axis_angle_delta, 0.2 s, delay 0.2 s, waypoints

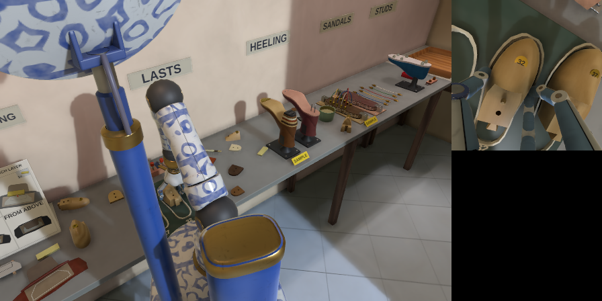R 492 82 32, 22 5 -97, 25 -97 1, 44, tips 0 -71 145, 5 8 145, -5 8 145. Base. Camera -470 94 922, 78 -19 -59, -27 -96 -5

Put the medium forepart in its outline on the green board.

position: -0.1 0.1 -0.1; rotation: 0.66 0.71 0.26 0.2; gripper: 5.8; thumb: 0.0 0.5 0.6; index: 1.5 0.1 0.3; middle: -2.0 0.1 0.4
base: 0.0 0.0 0.0
